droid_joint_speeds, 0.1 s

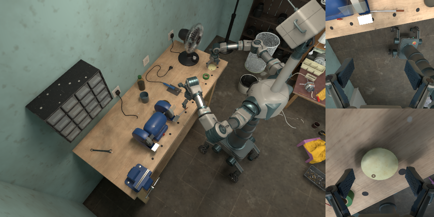R joints 92 30 -102 72 -87 79 -115, 595 -198 25, -1 -1 -100, -40 -92 1, 96. L joints 7 117 17 111 123 -99 27, 337 421 322, 0 0 -100, 0 -100 0, 96. Torso joints 366. Base. Camera -110 1017 1472, 40 -32 -86, -68 -74 -4

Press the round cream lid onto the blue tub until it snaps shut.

[-0.10, -0.04, -0.02, -0.06, -0.05, -0.09, -0.01, 0.00, 0.01, 0.00, 0.00, 0.00, 0.00, 0.00, 0.00, 0.00, 0.000, 0.000, 0.000, 0.00]
